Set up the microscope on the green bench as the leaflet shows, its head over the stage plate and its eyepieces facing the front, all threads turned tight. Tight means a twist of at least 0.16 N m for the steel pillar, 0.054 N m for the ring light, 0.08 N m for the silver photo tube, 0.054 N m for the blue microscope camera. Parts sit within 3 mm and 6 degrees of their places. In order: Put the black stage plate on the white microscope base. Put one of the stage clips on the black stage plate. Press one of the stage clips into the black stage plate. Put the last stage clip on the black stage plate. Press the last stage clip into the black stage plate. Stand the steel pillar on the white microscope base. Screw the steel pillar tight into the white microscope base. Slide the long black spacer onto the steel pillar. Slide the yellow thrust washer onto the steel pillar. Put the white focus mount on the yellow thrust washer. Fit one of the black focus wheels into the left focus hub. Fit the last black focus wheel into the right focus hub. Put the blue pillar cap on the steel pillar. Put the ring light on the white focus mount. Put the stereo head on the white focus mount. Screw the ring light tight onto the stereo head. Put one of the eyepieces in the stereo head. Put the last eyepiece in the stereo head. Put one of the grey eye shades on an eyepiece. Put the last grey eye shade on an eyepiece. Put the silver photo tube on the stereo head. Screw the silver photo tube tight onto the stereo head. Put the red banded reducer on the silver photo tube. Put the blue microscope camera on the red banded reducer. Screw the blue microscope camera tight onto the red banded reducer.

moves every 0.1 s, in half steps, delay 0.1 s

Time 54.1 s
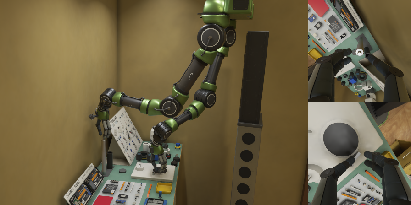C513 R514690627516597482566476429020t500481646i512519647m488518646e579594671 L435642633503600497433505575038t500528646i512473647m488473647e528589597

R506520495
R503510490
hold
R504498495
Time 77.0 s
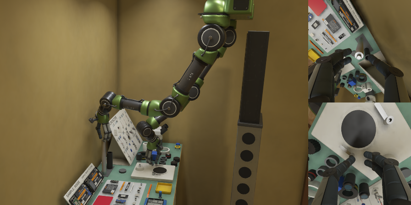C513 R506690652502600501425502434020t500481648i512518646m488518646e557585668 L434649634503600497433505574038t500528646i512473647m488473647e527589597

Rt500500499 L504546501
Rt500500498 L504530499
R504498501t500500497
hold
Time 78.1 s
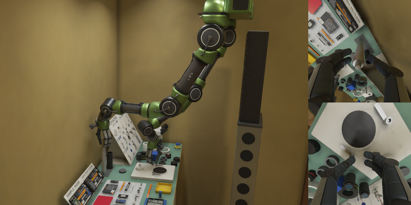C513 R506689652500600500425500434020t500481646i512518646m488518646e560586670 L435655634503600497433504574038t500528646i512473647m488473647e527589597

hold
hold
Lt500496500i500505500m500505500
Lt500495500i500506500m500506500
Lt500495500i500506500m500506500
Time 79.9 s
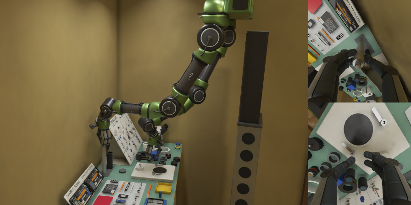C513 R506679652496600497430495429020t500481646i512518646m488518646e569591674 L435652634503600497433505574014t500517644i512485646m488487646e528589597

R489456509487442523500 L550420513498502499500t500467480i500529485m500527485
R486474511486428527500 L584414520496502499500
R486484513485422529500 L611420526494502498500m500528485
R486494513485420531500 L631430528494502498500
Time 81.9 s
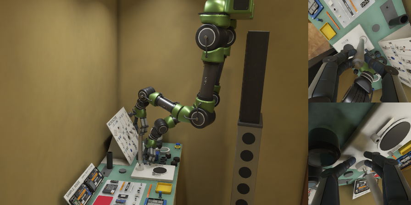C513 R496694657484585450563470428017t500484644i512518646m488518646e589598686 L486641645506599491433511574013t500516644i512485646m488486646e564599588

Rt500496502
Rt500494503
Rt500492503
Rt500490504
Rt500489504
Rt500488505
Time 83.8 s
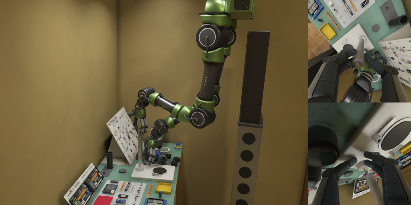C513 R496693656483585449563470428016t500484645i512518646m488518646e589598686 L486641644506599491433510574013t500516644i512485646m488487646e564599588

Rt500475505
Rt500474505
Rt500474505
Rt500473504
hold
Rt500472504
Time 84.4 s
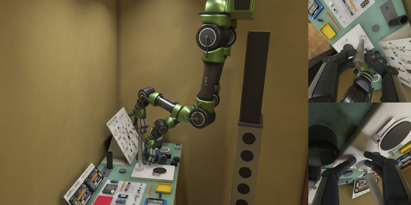C513 R496693656483585449563470429018t500483645i512518646m488518646e589598686 L486641644505599491433510574013t500516644i512485646m488487646e564599588

hold
hold
Rt500472504
hold
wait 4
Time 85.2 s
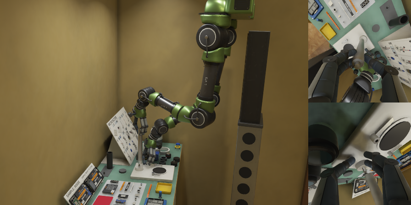C513 R495693656483585450563470428020t500481645i512518646m488518646e589598686 L486641644505599491433510574013t500516644i512485646m488487646e564599588

Rt500473504
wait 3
Rt500474504
hold
Li500530484m500529484
Rt500475504
L500498500
hold
hold
Rt500476504
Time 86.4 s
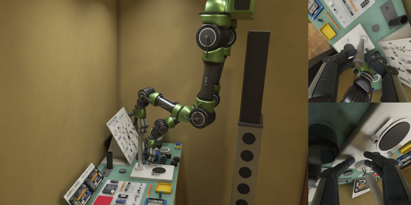C513 R495693656482585450563471428021t500480646i512518646m488518646e590598686 L486641644505599491433510574013t500516644i512485646m488487646e564599588

hold
hold
Rt500477504
hold
hold
hold
Rt500478504
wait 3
Rt500479504
hold
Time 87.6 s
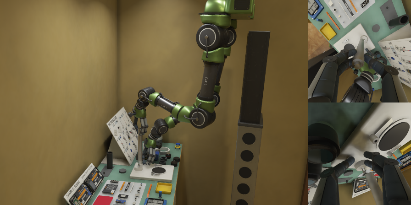C513 R495693656482585450563471428021t500480646i512518646m488518646e590598686 L486641644505599491433510574013t500516644i512485646m488487646e564599588

L496498501
Rt500480504 L492498500504500501500t500469483
hold
hold
Rt500480504
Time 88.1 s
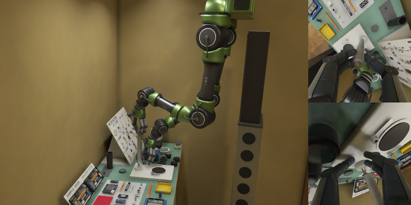C513 R495693656482585450563471428021t500480646i512518646m488518646e590598686 L485641644505600493433509574013t500516644i512485646m488487646e564599588

L499498502
Rt500481504
hold
hold
hold
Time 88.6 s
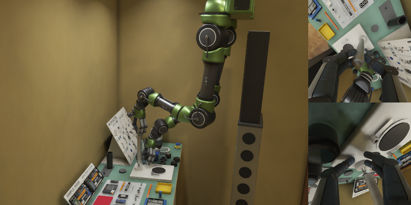C513 R495693656482585450563471428020t500480646i512518646m488518646e590598686 L485641644505600493433509574013t500516644i512485646m488487646e564599588

L499498502
Rt500481504 L499500502
hold
hold
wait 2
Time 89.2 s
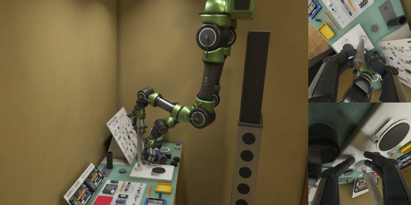C513 R495693656482585450563471428020t500481646i512518646m488518646e590598686 L485641644505600493433509574013t500516644i512485646m488487646e564599588

hold
Rt500481503
hold
Rt500482503
hold
hold
hold
hold
Rt500481504
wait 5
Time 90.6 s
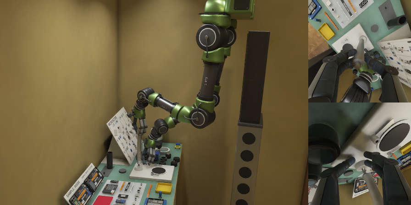C513 R495693656483585450563471428020t500481645i512518646m488518646e589598686 L485642644505600493433509574013t500516644i512485646m488487646e564599588

hold
hold
hold
hold
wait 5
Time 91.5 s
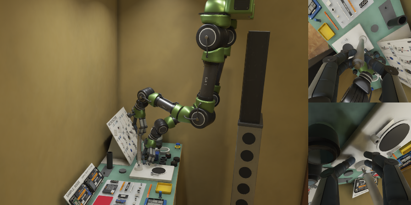C513 R495693656483585450563470428020t500481645i512518646m488518646e589598686 L485642644505600493433509574013t500516644i512485646m488487646e564599588

Rt500481505 Lt500469484i500531483m500529483
hold
hold
hold
hold
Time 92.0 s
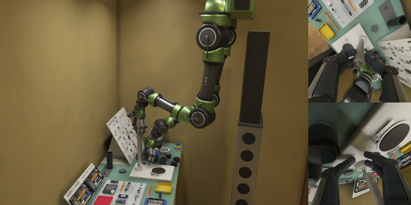C513 R495693656482585450563471428019t500481646i512518646m488518646e589598686 L485642644505600493433509574013t500517644i512486646m488487646e564599588

Rt500480504
hold
hold
hold
Rt500480503
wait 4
Rt500479503
hold
Rt500479504
hold
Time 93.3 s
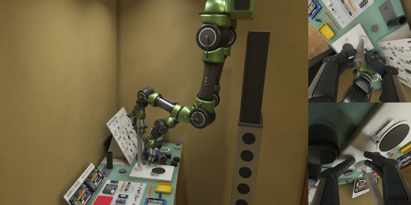C513 R495693656483585450563470428020t500481645i512518646m488518646e589598686 L485641644505600493433509574013t500517644i512486646m488487646e564599588

hold
hold
L497496503
L497494503502500501500
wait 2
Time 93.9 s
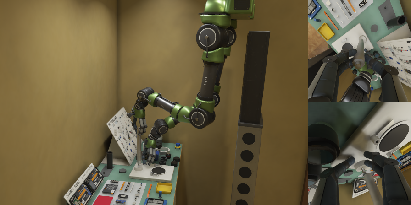C513 R495693656483585450563470428020t500481645i512518646m488518646e589598686 L484641645505600493433508574013t500517645i512486646m488487646e564599588

L499498502
Rt500480505
hold
hold
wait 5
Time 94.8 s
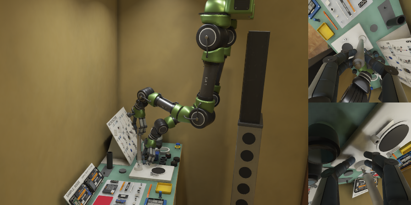C513 R495693656482585450563471428020t500481646i512518646m488518646e589598686 L484641645505600494433508574013t500517645i512486646m488487646e564599588

hold
hold
hold
hold
Rt500480503
hold
hold
hold
hold
hold
Rt500480504
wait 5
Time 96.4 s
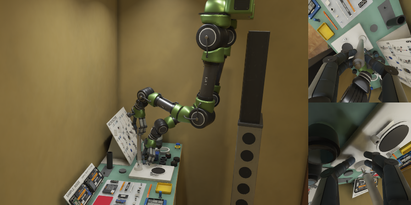C513 R495693656482585450563471428020t500481645i512518646m488518646e589598686 L484641645505600494433508574013t500517645i512486646m488487646e564599588

hold
hold
hold
hold
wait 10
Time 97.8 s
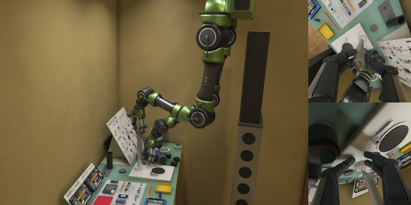C513 R495693656482585450563471428020t500481645i512518646m488518646e589598686 L484641645505600494433508574013t500517645i512486646m488487646e564599588

hold
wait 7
L500498500501500502500
L498498501501500504500
L499498502501500504500
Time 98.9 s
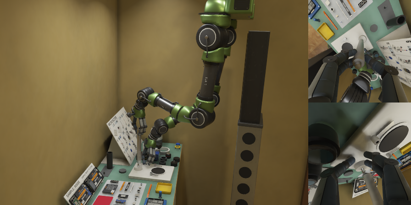C513 R495693656482585450563471428020t500481645i512518646m488518646e589598686 L484641645504600494433507574013t500517645i512486646m488487646e564599588

L499498502
hold
hold
hold
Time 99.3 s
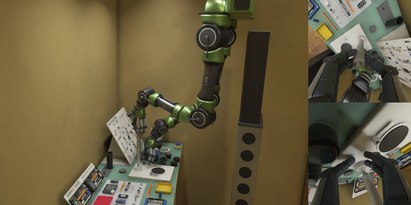C513 R495693656482585450563471428020t500481645i512518646m488518646e589598686 L484641645503600494433506574013t500517645i512486646m488487646e565599587

hold
hold
hold
hold
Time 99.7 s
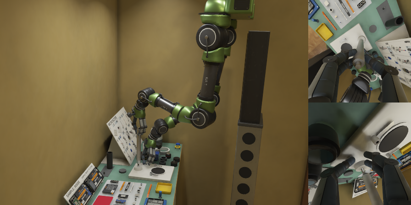C513 R495693656482585450563471428020t500481645i512518646m488518646e589598686 L484641645503600494433506574013t500517645i512486646m488487646e565599587

hold
hold
hold
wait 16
Li500531482m500528485
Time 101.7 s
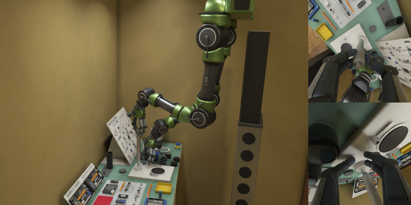C513 R495693656482585450563471428020t500481645i512518646m488518646e589598686 L484641645503600494433506574013t500517645i512486646m488487646e565599587

hold
hold
Rt500480504
Rt500480505
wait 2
Rt500480504
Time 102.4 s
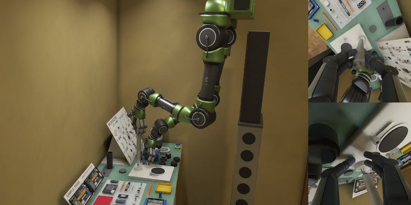C513 R495693656482585450563471428020t500481646i512518646m488518646e590598686 L484641645503600494433506574013t500517645i512486646m488487646e565599587

hold
hold
hold
hold
Rt500480503
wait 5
L499500502499500502500
Rt500480503 L498502501
L499504502
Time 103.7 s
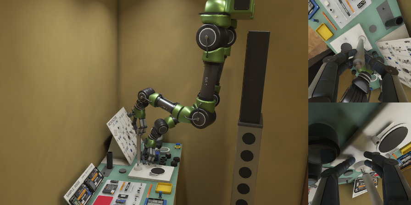C513 R495693656482585450563471428020t500481646i512518646m488518646e589598686 L484641645502600494433506574013t500517645i512486646m488487646e565599587

L499506502
L499510502
L500514500
L500516500
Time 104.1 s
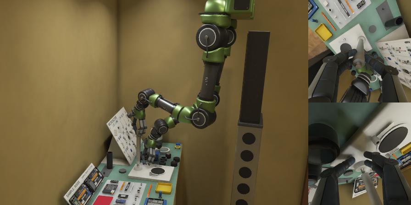C513 R495693656482585450563470428020t500481645i512518646m488518646e589598686 L484643645502600494433506574013t500517645i512486646m488487646e565599587

L500516500500504500500
L502518501500526500500
Rt500481504 L502518501498554499500
L502518499499582498500
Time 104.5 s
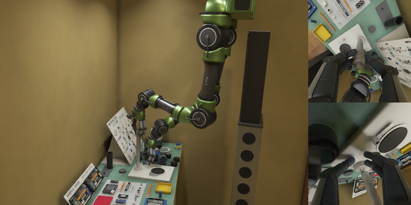C513 R495693656482585450563471428021t500480645i512518646m488518646e589598686 L484644645500600494443505582013t500517645i512486646m488487646e564599587

L502518499499602498500
Rt500482504 L502518499499618498500
L502518499499626498500t500466479i500527486m500526486
Rt500482504 L502518499499628498500
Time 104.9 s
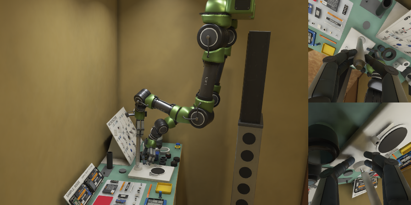C513 R495693656482585450563471428021t500480645i512518646m488518646e589598686 L484644645496600494502506600013t500517644i512486646m488487646e560599590

L502518499499622498500
Rt500482504 L502516499499608498500
L502516499499592496500
Rt500482504 L502516499499560496500
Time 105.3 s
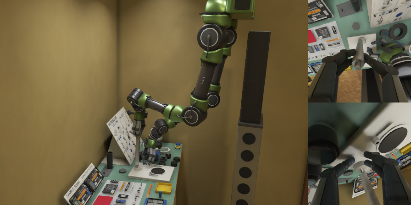C513 R495693656482585450563471428020t500480645i512518646m488518646e589598686 L484644645493600496556508582013t500515643i512485646m488486646e552597593

L502516499499532496500
hold
hold
hold
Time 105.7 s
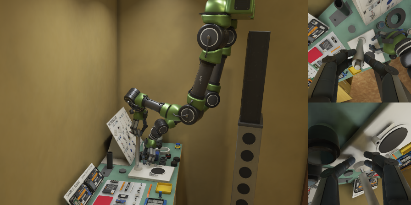C513 R496693656483585450563471428020t500481645i512518646m488518646e589598686 L484644645493600497572507570013t500515643i512485646m488486646e550597594

hold
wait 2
L501514498501492498500
L501514498501484498500
L501514496501478498500
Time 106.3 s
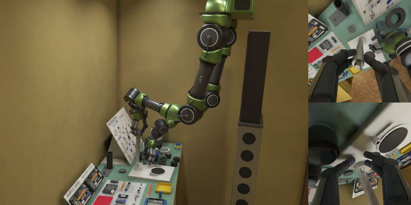C513 R496693656483585450563470428020t500481645i512518646m488518646e589598686 L484644645493600497570507571013t500515643i512485646m488486646e551597594

L503512497499476498500
L502512499499476498500
L501510498501474498500
L501510498501474498500
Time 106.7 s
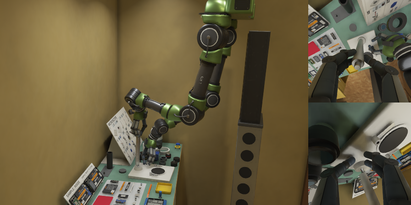C513 R495693656483585450563470428020t500481645i512518646m488518646e589598686 L484644645494600496559507581013t500515643i512485646m488486646e552597593

Rt500481505 L501510498501474498500
L502508499500474500500
L502508501500474500500
L500506500500474500500
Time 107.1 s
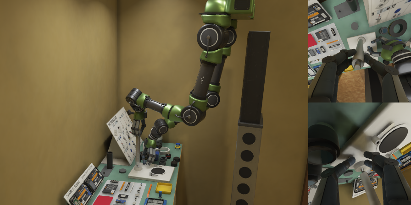C513 R495693656483585450563470428019t500482646i512518646m488518646e589598686 L484644645494600495546507589013t500515643i512485646m488486646e554598592

L500506500501474498500
Rt500480504 L500504500501474498500
L500504500501474498500
L502504501500474500500
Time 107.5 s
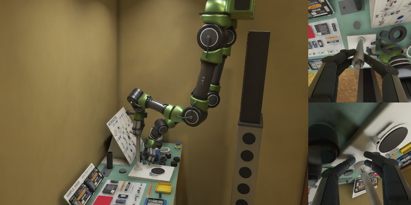C513 R495693656482585450563470428019t500482646i512518646m488518646e590598686 L484644645496600495532507594013t500515643i512485646m488486646e556598591

Rt500480503 L502502501500474500500
L502502501500474500500
L500500500502476501500
L500500500502476501500
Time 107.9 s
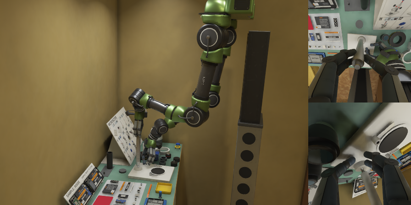C513 R495693656483585450563470428019t500481646i512518646m488518646e589598686 L484644645496600494519507598013t500515643i512485646m488486646e558598590

L500500500500476500500
Rt500479503 L499498502500474500500
L499494504500474500500
Rt500479504 L499494502502474501500
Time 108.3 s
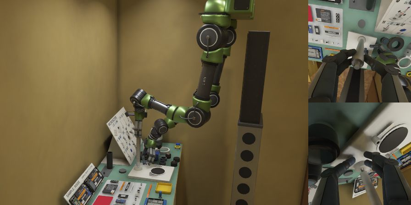C513 R495693656483585450563470428019t500481645i512518646m488518646e589598686 L484644645497600494505506600013t500515643i512484646m488486646e559599590

L499494502502476501500
L499496502502476501500
L499496502499476502500
L500496500499474502500
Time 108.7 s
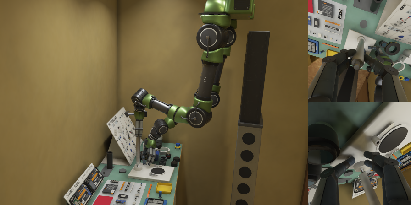C513 R495693656483585450563470428020t500481645i512518646m488518646e589598686 L484643645498600494489506599013t500515643i512484646m488486646e561599589

L500494500500474500500t500468482i500530486m500528486
L500494500500474500500
L499494502500476500500
L501496502500476500500
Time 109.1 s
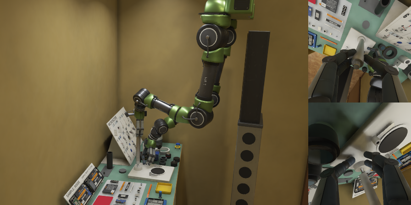C513 R495693656483585450563470428020t500481645i512518646m488518646e589598686 L484643645499600494474506596013t500515644i512484647m488486646e562599588

L499496502500476500500
L499496502500474500500
L499494502500474500500
L500494500500474500500
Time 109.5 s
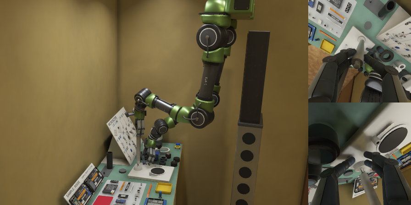C513 R495693656483585450563470428020t500481645i512518646m488518646e589598686 L483642645500600494460506591013t500515644i512484647m488486646e563599588

L500494500500476500500
L500496500499476502500
Rt500479505 L499496502499476502500
L501496502500474500500
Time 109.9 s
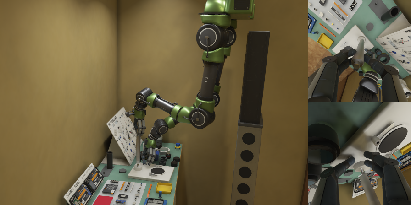C513 R495693656483585450563470428020t500481645i512518646m488518646e589598686 L484642645501600494447506585013t500515644i512484647m488486646e564599587

L499494502500474500500
L500494500500476500500
Rt500480504 L498496501500478500500
L499496502
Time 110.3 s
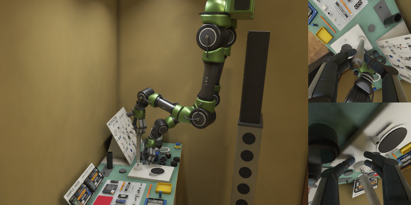C513 R495693656482585450563471428020t500481646i512518646m488518646e590598686 L484641645501600494437505577013t500515644i512484647m488486646e565599587

hold
Li500530484m500529485
hold
Rt500480503
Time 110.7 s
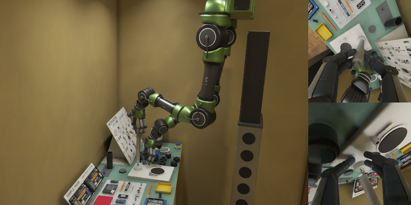C513 R495693656482585450563471428020t500481646i512518646m488518646e590598686 L484641645502600494433506574013t500515644i512484647m488486646e565599587

hold
hold
hold
hold
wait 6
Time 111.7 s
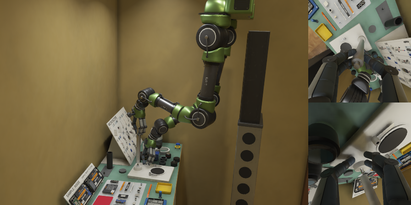C513 R495693656482585450563471428020t500481646i512518646m488518646e589598686 L484641645502600494433506574013t500515644i512484647m488486646e565599587

hold
Rt500481503
hold
hold
Rt500481504
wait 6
